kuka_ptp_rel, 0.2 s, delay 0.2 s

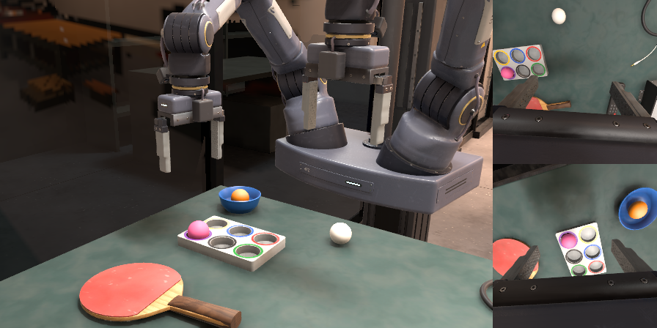R joints -20 50 2 67 -21 71 -61, 563 -44 153, 0 0 -100, -100 -1 0, 109. L joints -8 23 -1 82 -20 78 11, 493 232 248, 0 0 -100, 0 100 0, 110. Torso joints 489. Camera 1083 635 418, -66 -68 -31, -72 70 1

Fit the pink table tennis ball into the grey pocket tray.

END
